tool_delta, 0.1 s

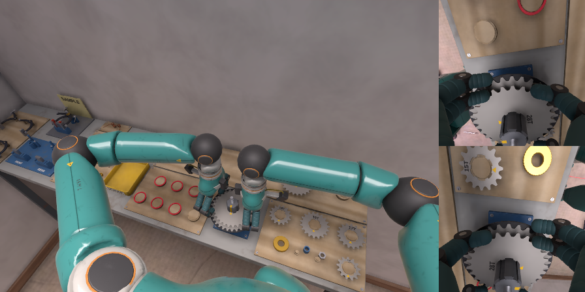R 26 675 339, -2 100 -2, -20 -2 -98, 45, tips 0 -32 129, 12 30 130, -12 32 131. L -81 674 386, -3 100 0, 55 2 84, 45, tips 0 31 129, 12 -30 131, -12 -34 131. Base. Camera 749, -8 74 66, 99 10 0

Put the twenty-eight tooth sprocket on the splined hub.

R497501501500499499499t500500500i500500500m500498499 L496501502499499500499t500501500i500500500m500505499 B500500500
